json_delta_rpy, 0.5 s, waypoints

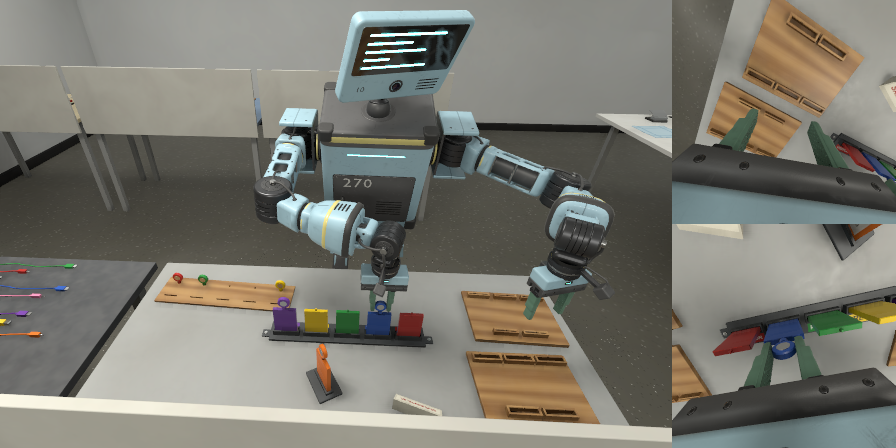R 495 23 131, -1 -1 -100, 4 -100 1, 31. L 542 394 195, 0 0 -100, 29 -96 0, 70. Base. Camera 1160 -49 816, -83 -6 -55, -7 100 1

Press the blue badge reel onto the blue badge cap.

{"right": {"position": {"x": -0.2, "y": -0.3, "z": -19.5}, "grip": 0.20}, "left": {"position": {"x": 0.1, "y": -0.3, "z": 0.9}, "rotation": {"roll": 0.3, "pitch": -0.2, "yaw": 0.1}}, "base": {"forward": -0.1, "left": 0.0, "turn_left": 0.0}}
